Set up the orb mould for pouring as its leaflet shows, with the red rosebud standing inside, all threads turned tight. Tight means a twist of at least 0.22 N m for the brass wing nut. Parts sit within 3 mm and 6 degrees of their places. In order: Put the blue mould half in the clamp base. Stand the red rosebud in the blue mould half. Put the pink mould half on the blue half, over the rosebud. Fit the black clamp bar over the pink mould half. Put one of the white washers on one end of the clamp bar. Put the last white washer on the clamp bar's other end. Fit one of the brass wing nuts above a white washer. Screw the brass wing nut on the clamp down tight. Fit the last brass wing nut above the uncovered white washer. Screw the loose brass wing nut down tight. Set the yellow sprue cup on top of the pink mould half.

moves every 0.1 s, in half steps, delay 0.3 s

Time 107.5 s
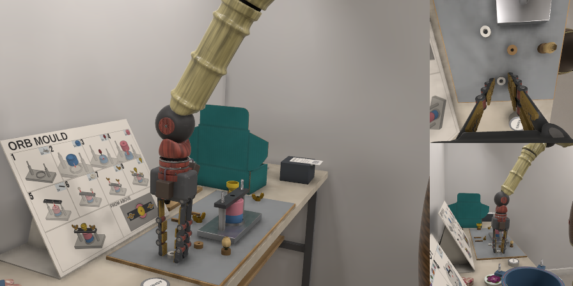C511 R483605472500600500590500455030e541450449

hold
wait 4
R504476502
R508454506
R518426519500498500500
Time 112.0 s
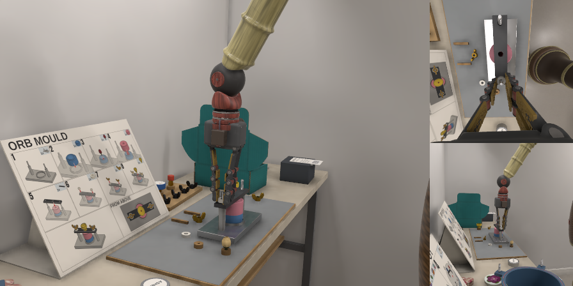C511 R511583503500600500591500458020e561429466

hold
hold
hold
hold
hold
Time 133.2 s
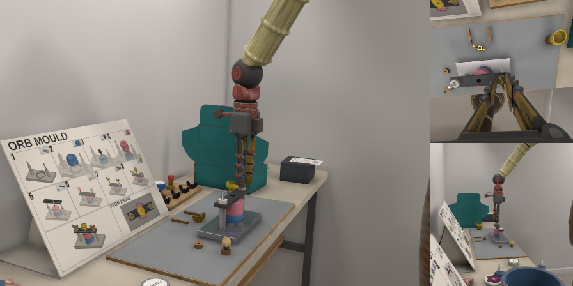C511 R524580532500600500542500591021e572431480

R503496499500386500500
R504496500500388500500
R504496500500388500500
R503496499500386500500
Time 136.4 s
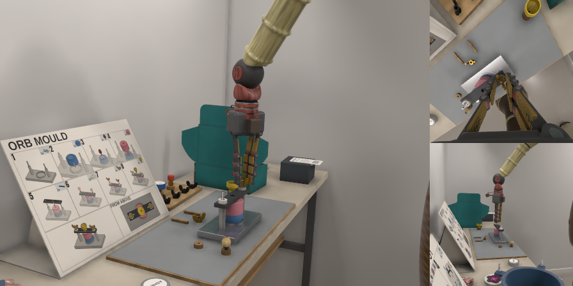C511 R525580532500600499587500550022e572432480

R503496499502528501500
R503496499500558500500
R501496498499586502500
R503496499499602502500
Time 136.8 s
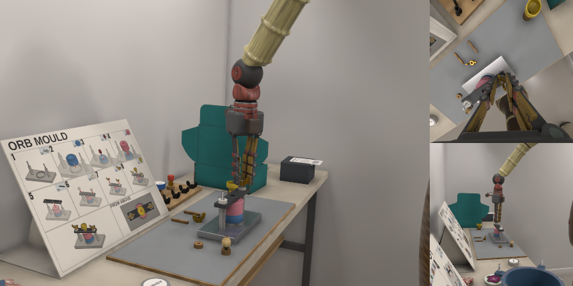C511 R524580532500600500588500548022e572432480

R503496499500612500500
R503496499500614500500
R502496501500614500500
R503496499499614502500
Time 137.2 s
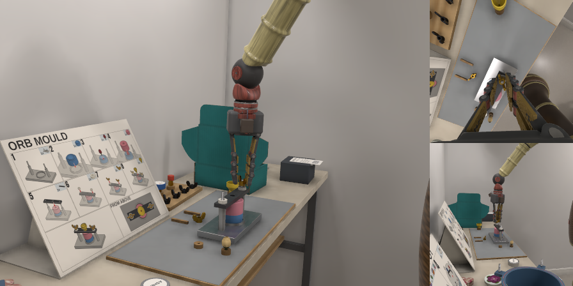C511 R524580532500600500599500485022e572432480

R502496501499614502500
R502496501500612500500
R502496501500612500500
R503496499500614500500
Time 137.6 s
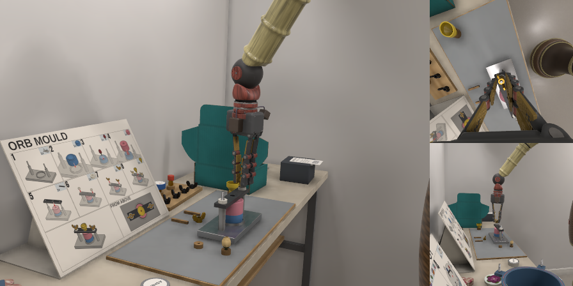C511 R524580532500600500564500423022e572432480

R503496499499614502500
R503496499499614502500
R504496502500614500500
R504498500500614500497
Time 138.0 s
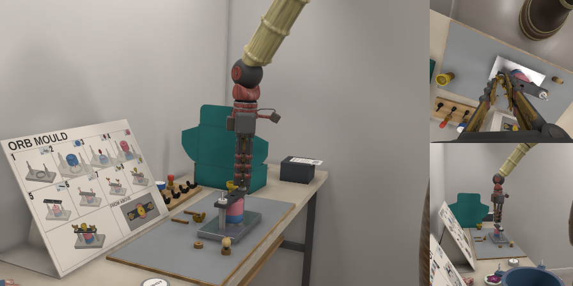C511 R524580532500600500488500401022e572432480

R504498500499612502500
R505498498499612502496
R505498498500614500509
R503496497500614500500
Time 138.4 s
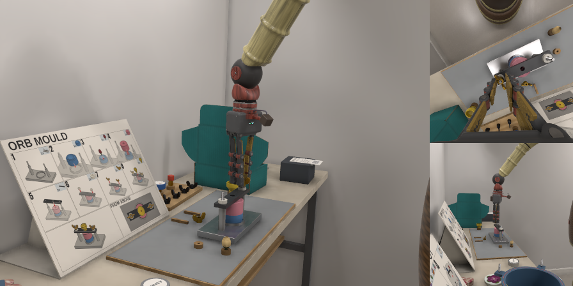C511 R524580533500600500419500442022e572432480

R502496496499614502500
R503496499499614502500
R503496499499614502500
R504496500500612500500
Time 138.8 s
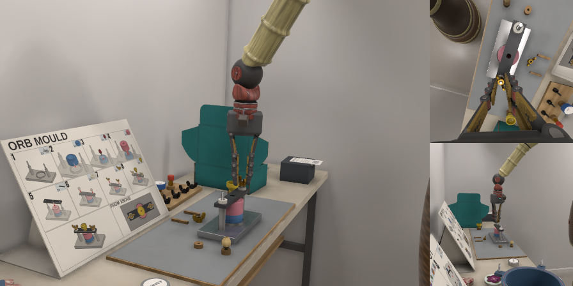C511 R524580533500600500402500520019e572432480

R505496498500612500500
R503496497499614502500
R503496497499614502500
R503496497500610500500
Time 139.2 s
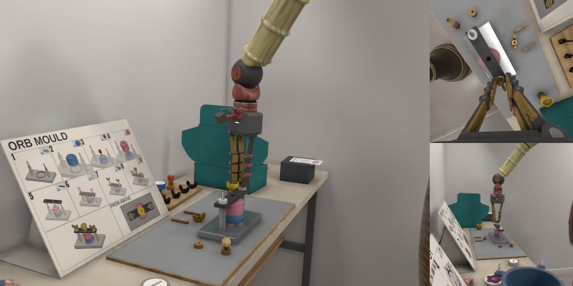C511 R524580533500600500448500586022e572432480

R501496498500596500500
R501496498500574500500
R503496499500542500500
hold
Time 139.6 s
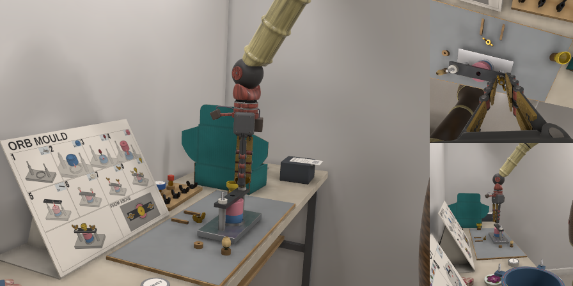C511 R524580532500600500535500594022e572432480

hold
R503496499499500502500
Re490504509
hold
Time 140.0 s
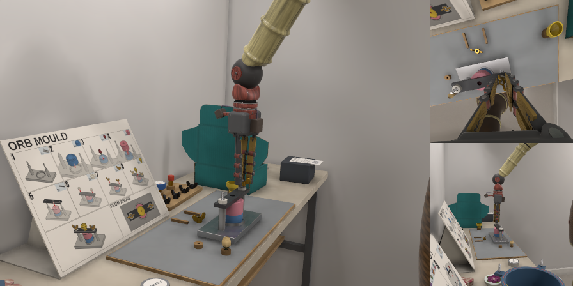C511 R524580532500600500558500581022e572432480

hold
R503498499500472500528
R503498499502442501500
R503496499502416501500
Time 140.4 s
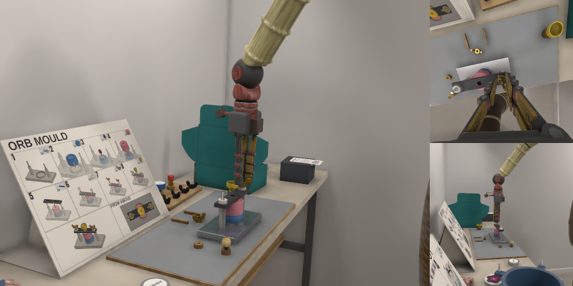C511 R524580532500600499558501581022e572432480

R503496499500398500500
R503496499500388500500
R504496500500386500500
R504496500500388500500
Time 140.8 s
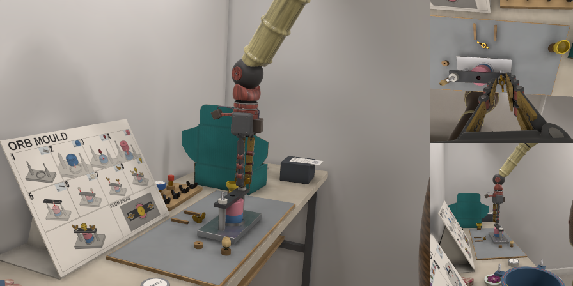C511 R524580532500600500526500597027e572432480

R503496499500388500500
R503496499500388500500
R503496499502386501500
R504496500502386501500
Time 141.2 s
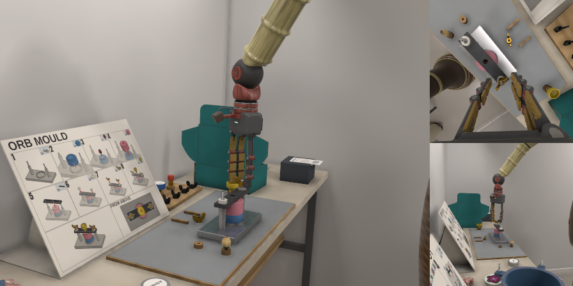C511 R524580532500600499447500585050e572432480

R504496500501386498500
R502496501501388498500
R501498498500388500500
R503498499500388500500
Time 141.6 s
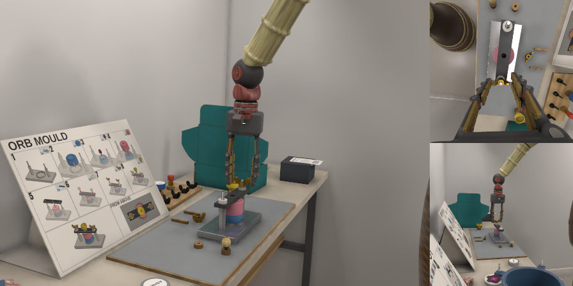C511 R524580532500600500400500508050e572432480

R504496500500386500500
R504496500500386500500
R503496499500388500500
R503496499502388501500
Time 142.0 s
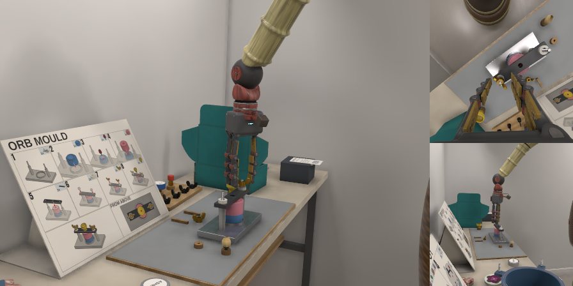C511 R524580532500600500419500441050e572432480

R503496499502386501500
R503496499500386500500
R503496499500388500500
R503496499500388500500
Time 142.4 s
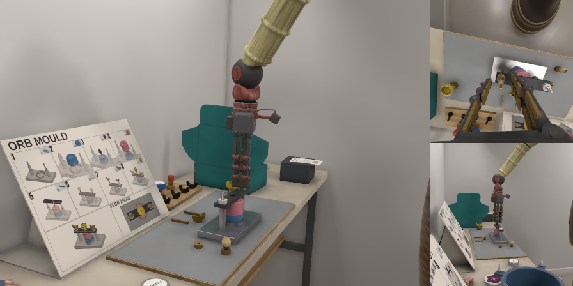C511 R524580532500600500499500400050e572432480

R503496499502388501500
R502496501502386501500
R503496499501386498500
R503496499501388498500
